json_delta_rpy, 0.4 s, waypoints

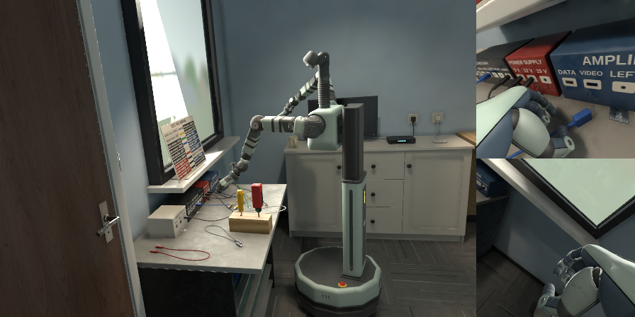R 478 -383 300, -3 17 -98, 99 17 0, 9, tips 14 24 91, 15 55 92, 5 36 62, -8 34 55. L 625 263 25, 46 -20 -86, -41 -91 0, 10, tips 15 -24 90, 14 -55 91, 5 -37 62, -8 -34 56. Base. Camera -473 1966 739, 48 -84 -25, -88 -47 -8

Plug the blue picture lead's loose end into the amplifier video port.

{"right": {"position": {"x": 0.2, "y": -0.2, "z": -0.2}, "rotation": {"roll": -0.1, "pitch": 0.0, "yaw": 0.0}, "thumb": {"thumb_x": 0.1, "thumb_y": -0.4, "thumb_z": -0.1}, "index": {"index_x": 0.0, "index_y": 0.2, "index_z": -0.4}, "middle": {"middle_x": 0.0, "middle_y": 0.0, "middle_z": 0.4}, "ring": {"ring_x": -0.8, "ring_y": 0.0, "ring_z": 0.1}}, "left": {"position": {"x": 11.2, "y": -7.3, "z": -18.3}, "rotation": {"roll": 0.1, "pitch": 0.0, "yaw": -0.2}, "grip": 0.11, "thumb": {"thumb_x": -0.1, "thumb_y": -0.2, "thumb_z": -0.1}, "index": {"index_x": -0.1, "index_y": 0.3, "index_z": -0.2}, "middle": {"middle_x": -0.3, "middle_y": -0.4, "middle_z": 0.5}, "ring": {"ring_x": 0.0, "ring_y": -0.6, "ring_z": -0.2}}, "base": {"forward": -0.1, "left": 0.2, "turn_left": 0.0}}
